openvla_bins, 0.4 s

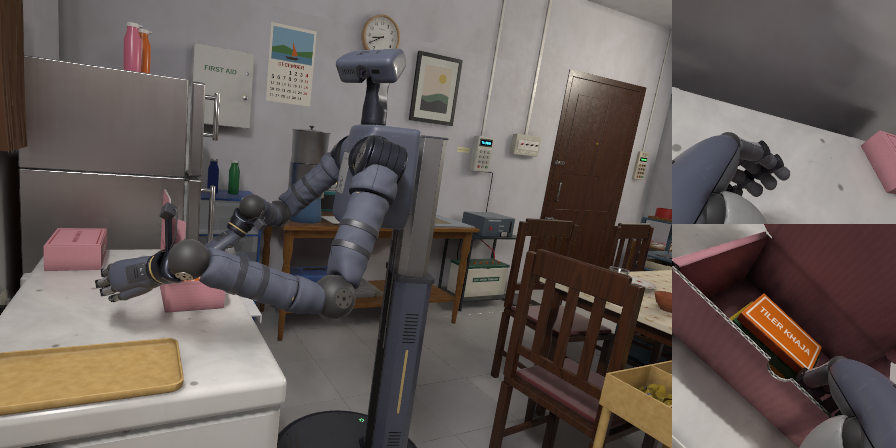R -326 153 1194, -6 97 23, -84 8 -54, 49, tips 15 15 124, 21 79 126, 3 79 126, -13 79 122, -27 81 109. L -435 107 915, -37 21 91, 90 -15 40, 65, tips 15 -6 125, 21 -87 126, 4 -87 126, -12 -87 122, -27 -89 109. Base. Camera 1281, 10 -98 -19

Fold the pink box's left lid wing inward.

127 140 130 128 128 128 130 128 128 128 128 128 128 128 128 128 128 128 128 128 128 128 128 128 128 128 128 128 175 128 128 128 128 128 128 128 128 128 128 128 128 128 128 128 128 128 128
